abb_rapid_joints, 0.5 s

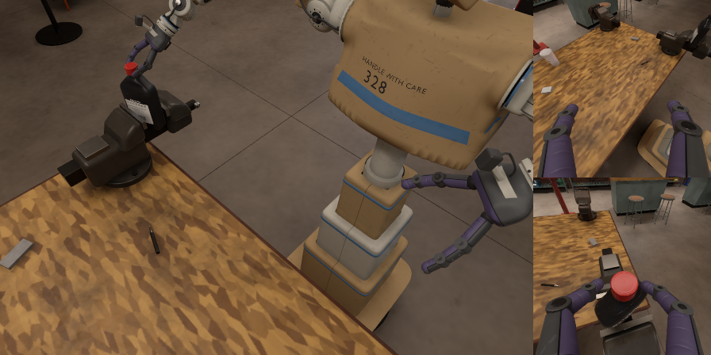R joints -8 124 -47 95 15 -1 -142, 417 -693 345, 77 -23 -60, -29 -96 -1, 53, tips 0 -35 146, 0 35 147. L joints 114 60 -74 114 -70 17 -160, 438 221 499, 48 -55 -68, -75 -67 1, 126, tips 0 75 146, 0 -74 147. Torso joints 672. Camera 817 264 962, -46 -45 -77, -70 72 0
T_ROB_R: MoveAbsJ [-8.4,123.5,-46.5,95.2,14.7,-0.9,-141.8], vmax, fine, tool0;
T_ROB_R: g_MoveTo 53.3;
T_ROB_R: Set_thumb [0.0,-35.1,146.2];
T_ROB_R: Set_index [0.0,34.8,146.8];
T_ROB_L: MoveAbsJ [113.8,60.3,-74.0,114.3,-70.3,16.7,-160.4], vmax, fine, tool0;
T_ROB_L: g_MoveTo 126.1;
T_ROB_L: Set_thumb [0.0,74.8,146.1];
T_ROB_L: Set_index [0.0,-73.6,147.0];
Set_torso [671.9];

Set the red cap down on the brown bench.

T_ROB_R: MoveAbsJ [-15.7,128.1,-29.5,105.0,-10.8,-22.9,-117.8], vmax, fine, tool0;
T_ROB_R: g_MoveTo 53.9;
T_ROB_R: Set_index [0.0,35.0,146.2];
T_ROB_L: MoveAbsJ [113.7,60.4,-74.0,114.4,-70.2,16.6,-160.4], vmax, fine, tool0;
T_ROB_L: Set_thumb [0.0,74.7,146.1];
T_ROB_L: Set_index [0.0,-73.8,147.0];
